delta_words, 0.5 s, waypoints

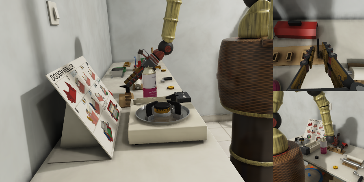R -62 299 1241, -76 64 -5, -7 1 100, 23. Base. Camera 371, -2 27 96, 100 7 0

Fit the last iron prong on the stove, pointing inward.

R right 1 down 16 tipaway 0 B500500500
